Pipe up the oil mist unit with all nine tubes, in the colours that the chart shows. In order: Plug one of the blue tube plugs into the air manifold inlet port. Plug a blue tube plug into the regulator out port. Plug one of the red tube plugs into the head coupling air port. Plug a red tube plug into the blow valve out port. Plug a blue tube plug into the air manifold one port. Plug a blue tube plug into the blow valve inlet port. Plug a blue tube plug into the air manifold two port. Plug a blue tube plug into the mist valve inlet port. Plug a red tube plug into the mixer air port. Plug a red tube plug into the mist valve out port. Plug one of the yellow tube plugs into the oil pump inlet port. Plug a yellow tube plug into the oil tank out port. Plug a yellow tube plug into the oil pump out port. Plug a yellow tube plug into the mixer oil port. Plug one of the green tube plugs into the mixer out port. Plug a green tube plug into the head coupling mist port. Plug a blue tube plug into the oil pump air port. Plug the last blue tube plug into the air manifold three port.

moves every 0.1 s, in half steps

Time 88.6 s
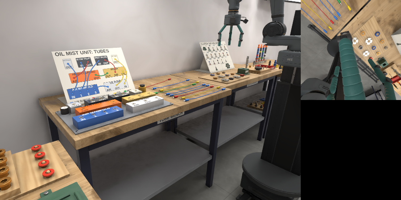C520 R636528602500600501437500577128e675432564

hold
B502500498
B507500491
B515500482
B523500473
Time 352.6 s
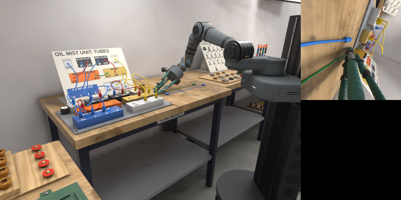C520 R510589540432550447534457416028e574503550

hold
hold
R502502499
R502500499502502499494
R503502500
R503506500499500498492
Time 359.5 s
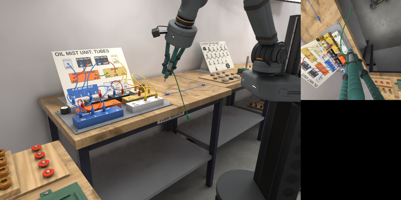C520 R515545445478589540578541452015e586466440

R431572471507482492500
R434568485507482492500
R436560501507480492500
R440550517507478492500
R447538537507478492500
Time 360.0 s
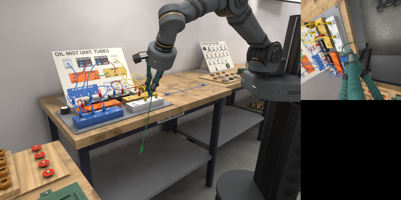C520 R498561444478587544588537470015e568481435

R452528553504478492500
R457516567504480492500
R460508577506484491500
R463494587506488491500
R465482596503494490500
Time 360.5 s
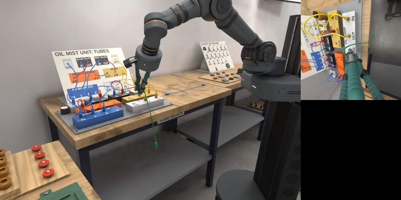C520 R488564461479587545594531485015e558484444

R467476602503498490500
R467482600504500492500
R458508581502500493500
R455532561502500496500
R468530534
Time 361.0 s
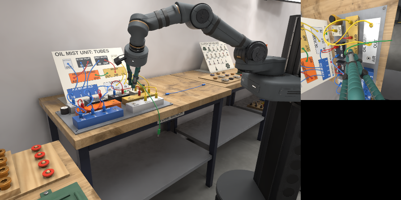C520 R478565485486587547596523486015e547491459

R487510510501498502500
hold
hold
hold
R487522502
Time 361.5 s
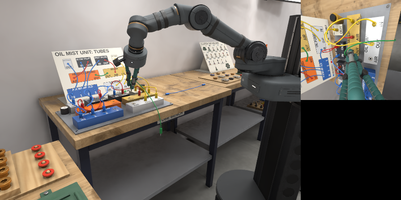C520 R477565486485587547596524487015e546492460

R478538501
R481532502
hold
hold
hold
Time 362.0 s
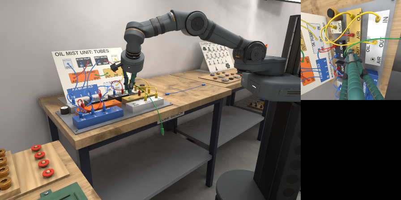C520 R474570486485587547596524487015e543497460

hold
hold
hold
hold
hold
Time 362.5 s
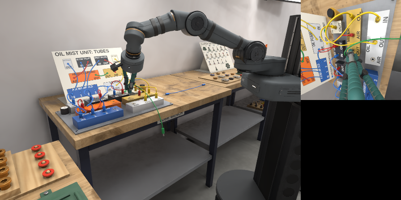C520 R474570486485587547596524487015e543497460

hold
hold
hold
hold
hold
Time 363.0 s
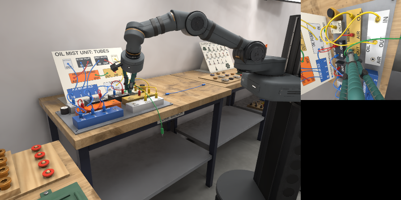C520 R474570486485587547596524487015e543497460

hold
hold
hold
hold
R500508500
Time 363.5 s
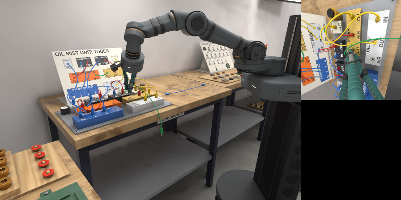C520 R474570486485587547596524487015e543497460

R499516498
R497518500
R498514501
R501512502
R501512502
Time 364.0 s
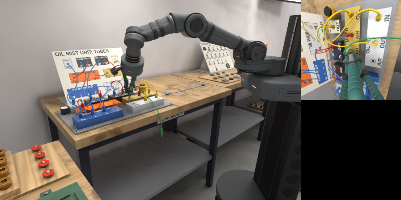C520 R474574486485587547596524487015e542499460

R500510500
R501510502
hold
hold
hold
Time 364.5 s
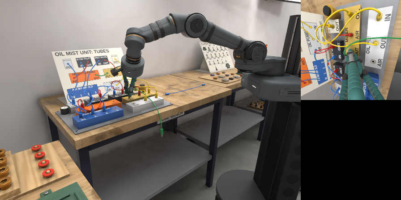C520 R474575486484587547596525487015e542499460

hold
R501510502500496497500
R503516500500492497500
R503518500499488498500
R506518501499484498500
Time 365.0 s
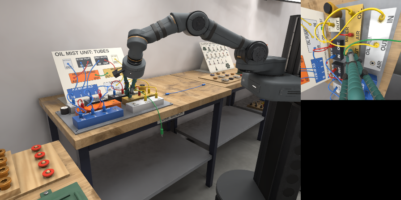C520 R474576486481587546597525494015e543497459

R506522501499480498500
R506524501498478497500
R506524501496478495500
R506520501496478495500
R506520501499482496500
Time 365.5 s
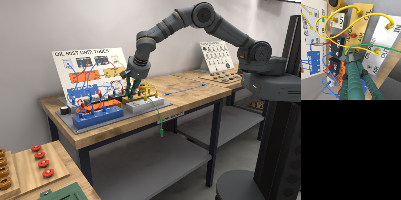C520 R474577486471586541596526514015e548490460

R506520501499488496500
R503520500498494494500
R503520500
hold
hold
R501508502
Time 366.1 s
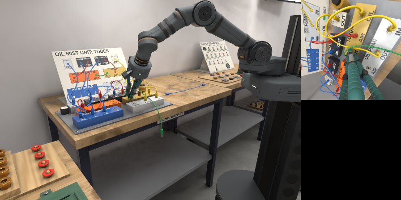C520 R475577486469586541595525518015e550489460

R501496502
R501494502
R501494502
hold
hold
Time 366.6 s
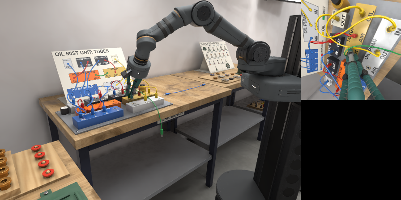C520 R474577486471587539596523518015e549488461

R501494502501500502510
R501494502501500502508
hold
R502500499502500499500
R504488492502500499509
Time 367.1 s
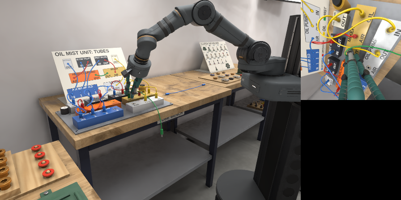C520 R475576487471587540596524518023e550488461

R511464482
R529444468500500500522
R551438457499500498500
R570446453498500497500
R584464452496500495500
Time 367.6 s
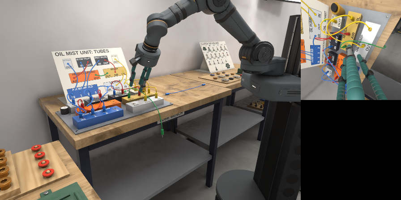C520 R487562476471588538595524518046e560477456

R591482452495500494500
R594490452495500494500
R597494453494502495500
R600498453494502495500
R597508453494500492500e566478475
